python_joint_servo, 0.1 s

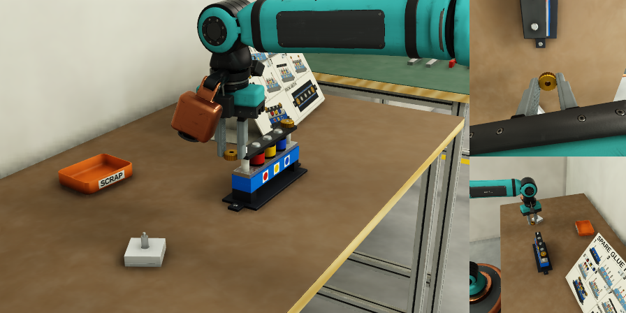R joints 15 -9 105 -1 84 -103, 547 -129 140, 0 -1 -100, -100 3 0, 27. Camera 205 878 573, 29 -87 -39, -95 -31 -1
arm.servo_j([0.256, -0.158, 1.828, -0.009, 1.470, -1.797])
arm.gripper.move(0.027)

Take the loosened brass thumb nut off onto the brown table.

arm.servo_j([0.176, -0.168, 1.935, -0.001, 1.372, -1.543])
arm.gripper.move(0.000)
